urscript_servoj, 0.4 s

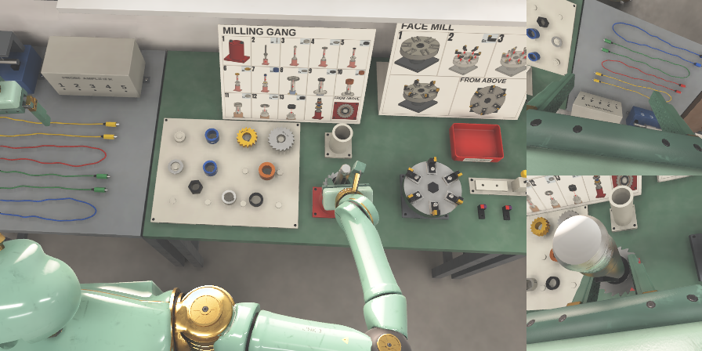R joints 77 109 -91 115 89 -37 -159, 388 -549 171, 63 -1 -78, -1 -100 0, 40. L joints 135 28 -109 85 163 -116 91, 481 156 415, 0 0 -100, 0 100 0, 110. Torso joints 357. Base. Camera 11 -350 1301, 34 0 -94, -5 -100 -1
servoj([1.3470, 1.9095, -1.5924, 2.0052, 1.5584, -0.6434, -2.7757]) # right
rq_move(163) # right
servoj([2.3644, 0.4973, -1.9069, 1.4822, 2.8372, -2.0276, 1.5838]) # left
rq_move(0) # left
set_torso([0.357])
set_base([0.000, 0.000, 0.0000])

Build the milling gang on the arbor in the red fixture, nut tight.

servoj([1.3339, 1.8921, -1.6191, 1.9940, 1.5146, -0.6041, -2.7603]) # right
rq_move(186) # right
servoj([2.3628, 0.4955, -1.9073, 1.4793, 2.8370, -2.0282, 1.5827]) # left
set_base([0.000, 0.000, 0.0002])
